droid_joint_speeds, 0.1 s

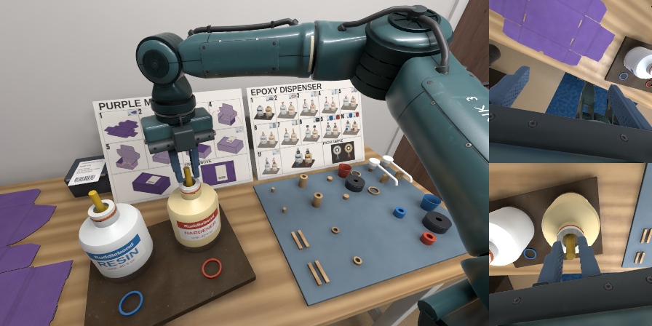R joints 113 16 -103 85 113 -86 58, 470 -30 212, -1 1 -100, 13 -99 -1, 22. L joints -19 131 35 70 125 -111 15, 412 442 423, 0 0 -100, 16 -99 0, 110. Torso joints 345. Base. Head -19 36. Camera 112 -28 488, 76 -26 -59, -32 -95 0

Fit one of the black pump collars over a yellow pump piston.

[0.10, -0.01, 0.10, -0.08, 0.08, -0.15, -0.03, 0.80, 0.00, -0.01, 0.00, 0.01, 0.00, 0.00, 0.00, 0.00, 0.001, 0.000, 0.000, 0.00, 0.00, 0.00]
